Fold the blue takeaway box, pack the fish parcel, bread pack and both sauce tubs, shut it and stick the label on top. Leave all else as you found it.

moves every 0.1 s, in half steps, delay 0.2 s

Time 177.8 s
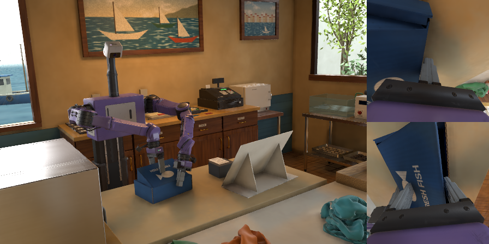C511 R460650676512598485440519577077e378569661 L488662656479593471564490423000e499582751

R484526521
R487528518503500500500
R492526512e499518498
R495522507
R495518504
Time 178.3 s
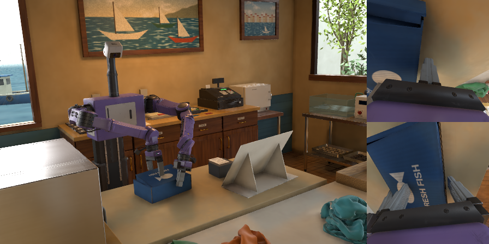C511 R458655679511598485440518578094e378571661 L488662656479593471564490423000e499582751

R497510503
hold
hold
hold
hold
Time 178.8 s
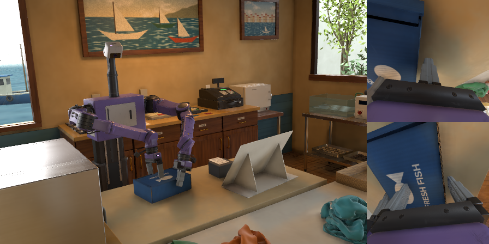C511 R457657679511598485440518578094e378573660 L488662656479593471564490423000e499582751

hold
L500500497
hold
hold
L500500500
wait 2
R498482501 L502470499
R498462501 L502440496
R500442500e490470498 L503416495
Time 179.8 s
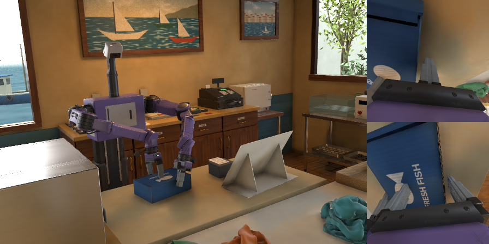C511 R457657680511598486440518578094e378572660 L488662656479593471564490423000e499582751

R497438497501500502460e490472498 L507412502501498502525
R496442467504500505460e482480494 L522418531510486510500
R494450433509498508460e474488490 L539430564521472519500
R492466401516496513460e476506489 L554452595531460532500
R490482389520496515460 L558472613534454539500
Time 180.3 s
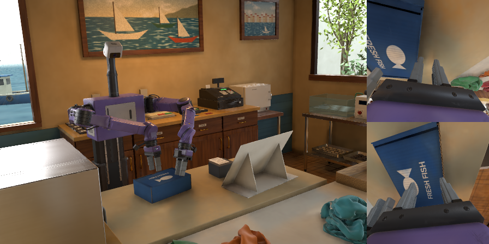C511 R457645675509599488439515578049e374567659 L491645659478594474569496428025e503572755

R488496394518498513481 L555488622535452546500e549506586
R488502409513498510500 L551494626533452550500
R492502442508500507500 L546496630531454554500
R496502473503500503500 L542496631528454557500
L540496632524454558500
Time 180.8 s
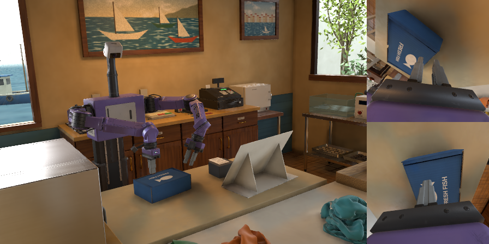C511 R455643654500600500437500577000e372571658 L503641687452586483584539461025e513572773

L537498632518454557500
L537500632514452556500
L536502630508450555500
L540504629506448555500
L545506626500446554500
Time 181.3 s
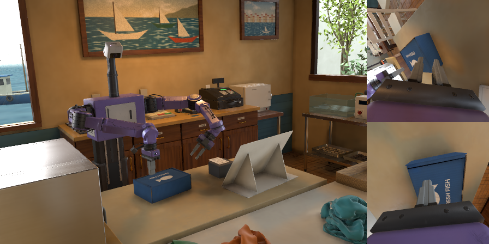C511 R455644654500600500437500578000e373571658 L511640714430564470569573495025e517575799

L553510622497446554500
L559512617492446553500
L566516611487444551500
R499500498 L573520606485444548500
L579526598482442545500
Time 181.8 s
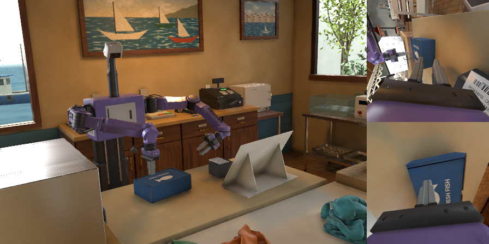C511 R455643654500600500437500578000e373571658 L523642738429534439535593511025e513580823

L584534589479440540500
L587546576476436534500
L586554562479434528500
L574558531482438519500
L555558504487448513500
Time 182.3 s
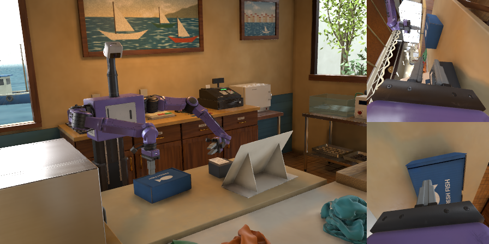C511 R454643654500600500437500578000e372571658 L539649754453508412506600506025e511585828

L531542490492466506500
hold
hold
hold
hold
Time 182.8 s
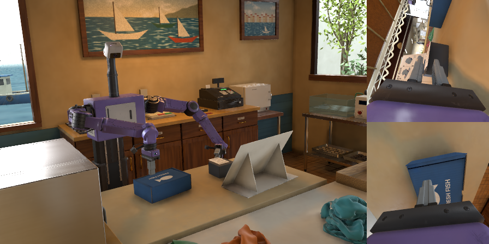C511 R454644654500600500437500578000e372571658 L546657755475500403500600500025e511590825

hold
L493500469
L486500447
L485500443
L490500462500498500500
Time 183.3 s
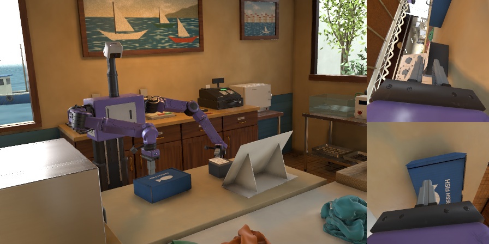C511 R454643654500600500437500578000e372571658 L545657751475500403500600500025e511590824

hold
hold
hold
L498500501500500500475
hold
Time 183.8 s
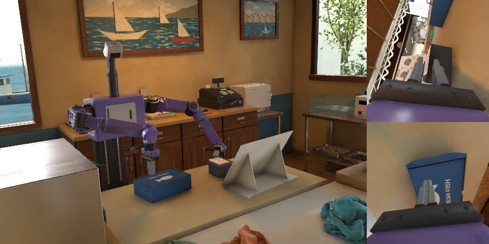C511 R454643654500600500437500578000e372571658 L544657746476500403500600500025e512590823

L499500498
hold
hold
hold
L500500500500500500525
hold
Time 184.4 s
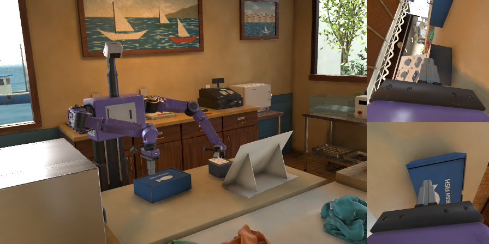C511 R454643654500600500437500578000e372571658 L544657746476500403500600500000e512590823

hold
hold
L501500504
L508500532
L515500560
L514500558
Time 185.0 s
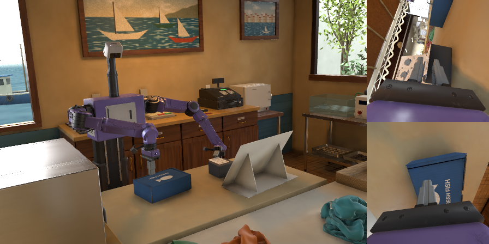C511 R454643654500600500437500578000e372571658 L544657746476500403500600500025e512590823

hold
hold
hold
hold
L498482517500490500500
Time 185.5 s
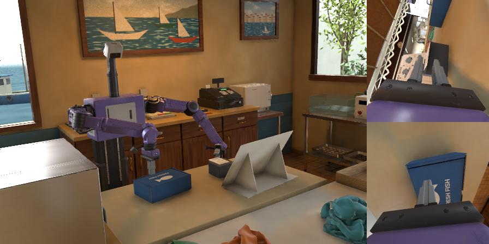C511 R454643654500600500437500578000e372571658 L546657755476500403500600500025e511590825

L495470532500480500500
L488478536500468500500
L481500518500462500500
L484518487500468500500
L493522462500476500500
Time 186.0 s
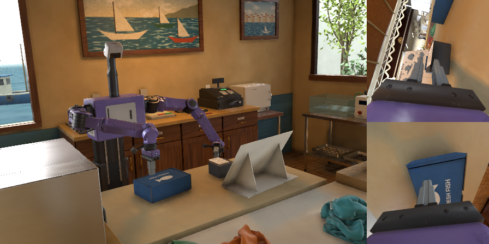C511 R454643654500600500437500578000e372571658 L544654759491500400500600500025e507584835

L497516461
hold
hold
hold
hold
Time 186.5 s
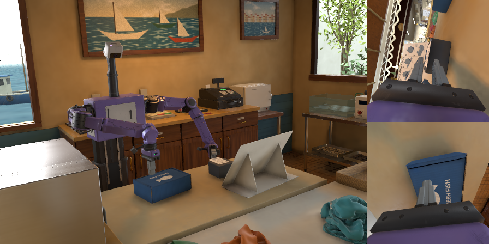C511 R454644654500600500437500578000e372571658 L543657754502500400500600500025e508585835

hold
L500500484
L502500470
L500498459
L502498458
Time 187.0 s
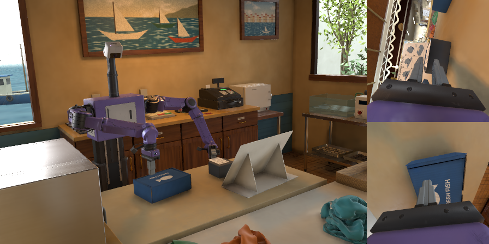C511 R454643654500600500437500578000e372571658 L543657752502500400500600500025e508585834

L501498466
L501500476
L500500487
hold
hold
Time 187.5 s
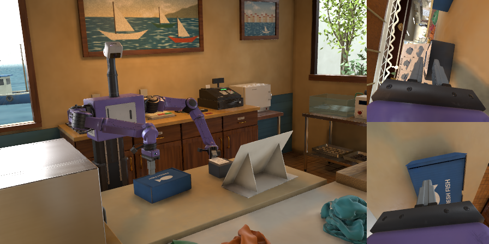C511 R454644654500600500437500578000e372571658 L543657745502500400500600500025e509586831

L500500500500500500475
hold
L500500500
hold
hold
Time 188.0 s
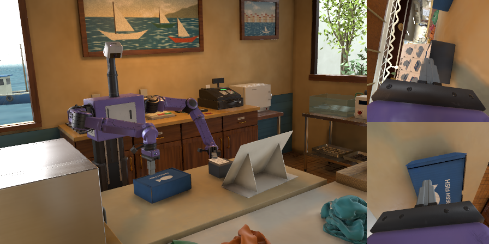C511 R454643654500600500437500578000e372571658 L543657745502500400500600500000e509586831

hold
L499500498500500500525
hold
hold
hold
L499498518
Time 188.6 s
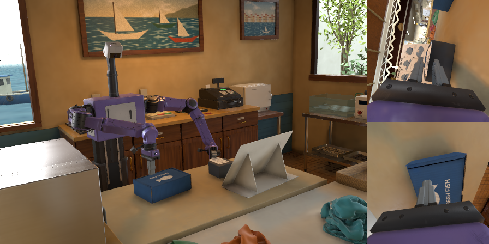C511 R454644654500600500437500578000e372571658 L543657745502500400500600500025e509586831

L499498552
L499500565
L499500550
L499500521
hold
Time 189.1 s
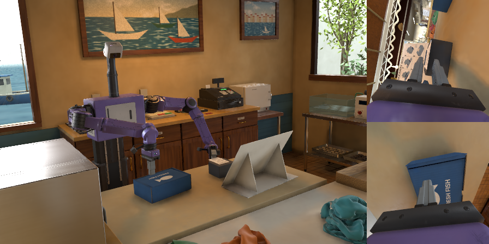C511 R454643654500600500437500578000e372571658 L543657753502500400500600500025e508585834

hold
hold
L496480511
L495466519500498500500
L496478527
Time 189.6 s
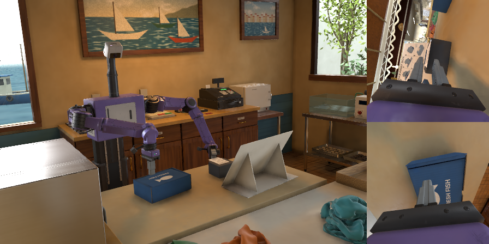C511 R454644654500600500437500578000e372571658 L543656754502500400500600500025e507584835

L498506523
L503524500
L505524475500502500500
L503514469
hold
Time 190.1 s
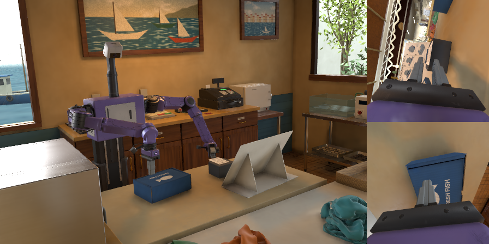C511 R454643654500600500437500578000e372571658 L543656756502500400500600500025e507584836

hold
R498498501 L500498500
hold
hold
hold
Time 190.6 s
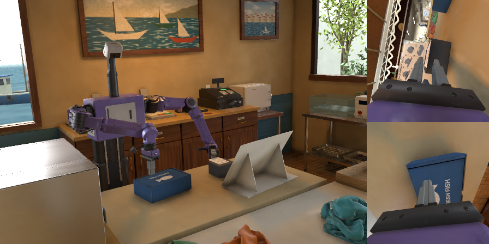C511 R454643654500600500437500578000e372571658 L543657754502500400500600500025e508584834

L499500486
L500500472
L500500459
L500500456
L501500466
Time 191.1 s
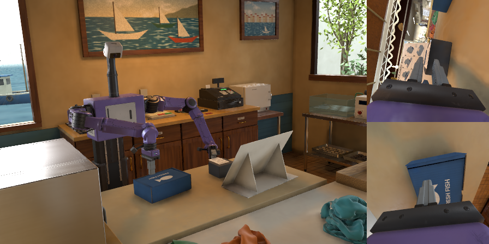C511 R454643654500600500437500578000e372571658 L543657749502500400500600500025e509585833

L500498477
L500498490
L499498496
hold
L499500498500500500475
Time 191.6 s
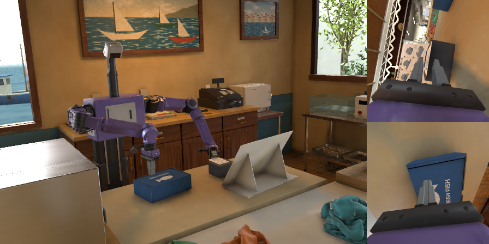C511 R454643654500600500437500578000e372571658 L543657745502500400500600500025e509586831

hold
hold
L500500500
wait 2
L500500500500500500525
hold
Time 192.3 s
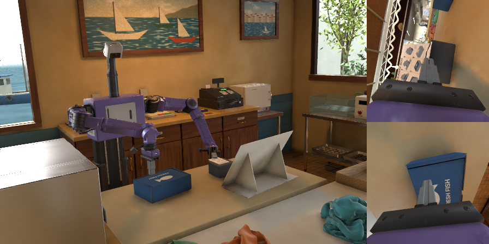C511 R454643654500600500437500578000e372571658 L543657745502500400500600500000e509586831

hold
hold
L498500517
L499498550
L498500564
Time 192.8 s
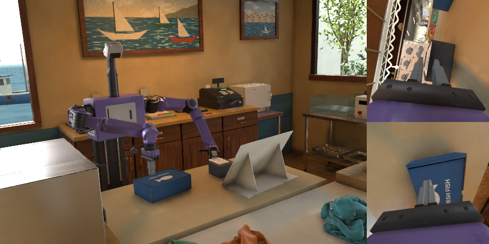C511 R454643654500600500437500578000e372571658 L543657745502500400500600500025e509586831

L499500550
hold
hold
hold
hold
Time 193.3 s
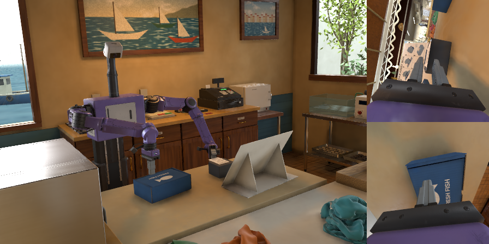C511 R454643654500600500437500578000e372571658 L543657754502500400500600500025e508584834

L496480511
L494468521
L496478527
L499504521
L503522497
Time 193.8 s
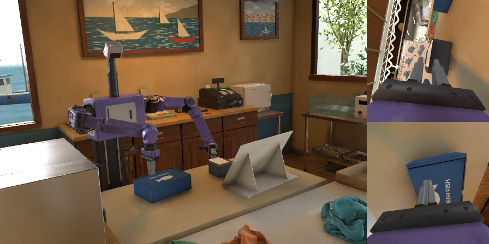C511 R454643654500600500437500578000e372571658 L543653756502500400500600500025e506582838

L505522475
L503512469
hold
hold
hold
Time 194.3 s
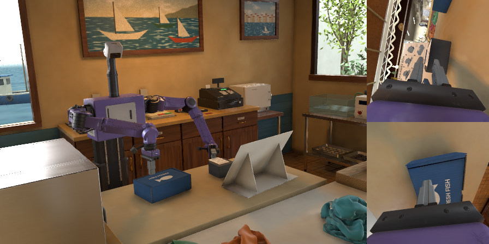C511 R455644654500600500437500578000e372571658 L543657754502500400500600500025e508584834

L500500500
hold
L502500483
L500500456
L500500443
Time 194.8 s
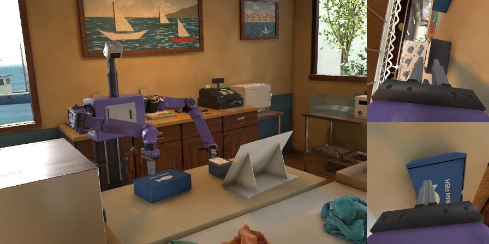C511 R454643654500600500437500578000e372571658 L543657754502500400500600500025e508584834

L501500453
L500500474
hold
hold
hold
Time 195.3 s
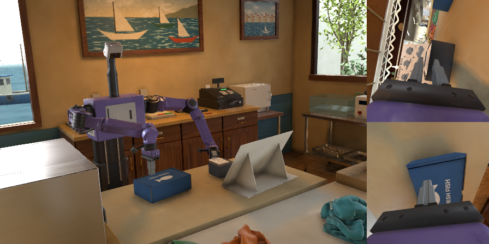C511 R454644654500600500437500578000e372571658 L543657745502500400500600500025e510586831

L500500500500500500475
hold
L500500497
hold
hold
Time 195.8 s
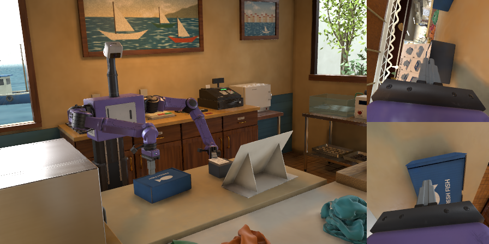C511 R454643654500600500437500578000e372571658 L543657745502500400500600500000e510586831

hold
hold
hold
L499500498500500500525
hold
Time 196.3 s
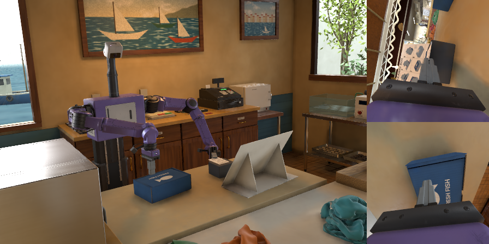C511 R454643654500600500437500578000e372571658 L543657745502500400500600500000e510586831

hold
hold
L499500518
L499500552
L499500565
